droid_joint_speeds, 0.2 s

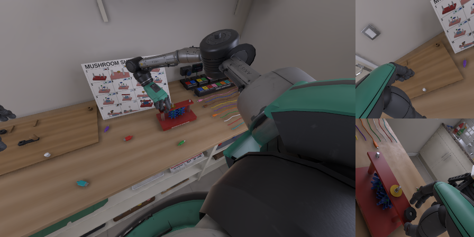R joints 98 31 -115 65 -69 108 11, 476 -259 120, 0 1 -100, -94 -34 -1, 38, tips 15 20 124, 24 73 126, 7 73 125, -10 40 65, -22 39 57. L joints 53 41 -30 118 45 -104 42, 486 189 279, 0 0 -100, -100 0 0, 96, tips 15 12 123, 21 -106 124, 4 -106 125, -13 -107 122, -28 -104 102. Torso joints 351. Base. Head -37 46. Camera 79 -49 527, 53 -42 -74, -60 -80 2

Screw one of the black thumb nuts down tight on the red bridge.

[0.01, 0.00, 0.00, 0.00, 0.00, 0.01, 0.00, 0.61, 0.000, 0.000, 0.000, 0.000, 0.000, 0.000, 0.000, 0.000, 0.000, 0.000, 0.000, 0.000, 0.003, 0.000, 0.011, 0.00, 0.00, 0.00, 0.01, 0.00, 0.00, 0.00, 0.00, 0.000, 0.000, 0.000, 0.000, 0.000, 0.000, 0.000, 0.000, 0.000, 0.000, 0.000, 0.000, 0.000, 0.000, 0.000, 0.000, 0.000, 0.000, 0.00, 0.00, 0.00]
